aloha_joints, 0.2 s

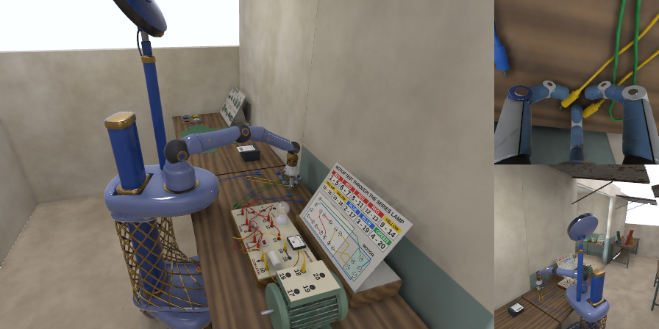R joints -39 83 -31 41 35 62 -71, 615 307 -1, 1 0 -100, 4 100 0, 27, tips 0 -21 132, 19 11 132, -19 11 132. Torso joints 584. Base. Camera 404 -1095 909, -3 88 -48, 100 4 1
[-0.688, 1.447, -0.537, 0.718, 0.608, 1.079, -1.231, 0.19, 0.000, -0.021, 0.132, 0.019, 0.011, 0.132, -0.019, 0.011, 0.132, 0.584, 0.000, 0.000, 0.000]

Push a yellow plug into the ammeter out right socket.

[-0.686, 1.452, -0.537, 0.716, 0.608, 1.080, -1.231, 0.20, 0.000, -0.022, 0.133, 0.018, 0.010, 0.133, -0.019, 0.011, 0.133, 0.584, 0.000, 0.000, 0.000]
